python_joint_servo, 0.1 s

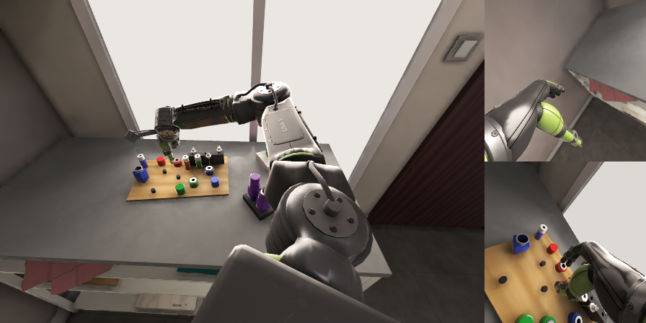R joints 97 64 -111 86 59 -57 68, 568 -455 105, 0 0 -100, 85 -53 0, 40, tips 15 19 124, 24 74 125, 7 74 125, -10 40 66, -21 39 59. L joints 65 18 -40 93 32 -104 40, 580 111 231, 0 0 -100, -100 0 0, 96, tips 15 12 123, 21 -106 124, 4 -106 125, -13 -107 122, -28 -104 102. Torso joints 383. Base. Head -63 41. Camera 62 -77 579, 35 -67 -66, -89 -46 0
right.servo_j([1.697, 1.111, -1.939, 1.505, 1.023, -0.998, 1.195])
right.gripper.move(0.040)
right.move_thumb(0.015, 0.019, 0.124)
right.move_index(0.024, 0.074, 0.125)
right.move_middle(0.007, 0.074, 0.125)
right.move_ring(-0.010, 0.040, 0.066)
right.move_little(-0.021, 0.039, 0.059)
left.servo_j([1.141, 0.313, -0.692, 1.630, 0.555, -1.816, 0.699])
left.gripper.move(0.096)
left.move_thumb(0.015, 0.012, 0.123)
left.move_index(0.021, -0.106, 0.124)
left.move_middle(0.004, -0.106, 0.125)
left.move_ring(-0.013, -0.107, 0.122)
left.move_little(-0.028, -0.104, 0.102)
torso.move(0.383)
base.move(0.000, 0.000, 0.000)
head.move(-1.091, 0.720)

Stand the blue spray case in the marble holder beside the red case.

right.servo_j([1.655, 0.938, -1.903, 1.351, 1.068, -0.987, 1.166])
right.gripper.move(0.041)
right.move_middle(0.007, 0.075, 0.125)
left.servo_j([1.141, 0.313, -0.692, 1.631, 0.555, -1.817, 0.700])
head.move(-1.090, 0.719)
